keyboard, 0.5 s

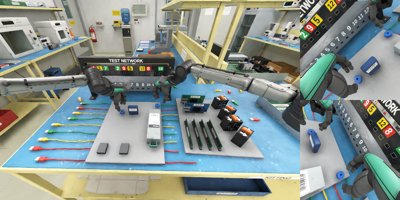R 57 363 479, 0 100 -2, -63 1 77, 37, tips 15 21 124, 24 73 125, 6 74 125, -10 40 66, -21 39 59. L -147 370 430, 0 100 0, -17 0 -99, 38, tips 15 -20 124, 23 -73 125, 6 -73 125, -10 -40 66, -21 -39 59. Base. Camera 433, 0 61 79, 100 0 0

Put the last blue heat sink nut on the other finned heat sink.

R> a7 f11 w2 q1 L> a1 f11 e4
